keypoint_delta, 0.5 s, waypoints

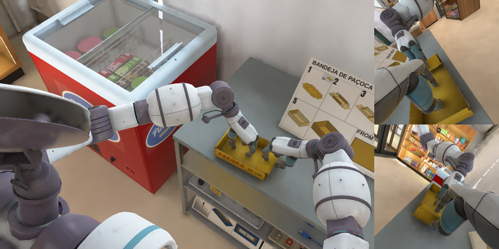R 266 1074 679, -21 96 15, -80 -26 54, 11, tips 22 36 152, 23 82 154, 9 54 90. L 161 1100 750, -1 100 0, -82 -1 57, 25, tips 21 -26 154, 23 -87 154, 9 -55 91. Base. Camera 1122, -3 78 62, 100 4 0

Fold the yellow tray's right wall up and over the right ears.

R500514501508501494515507490t500503500i500496500m500500499 L499509501504500496497499501t500499500i499498501m500500500 B500500500
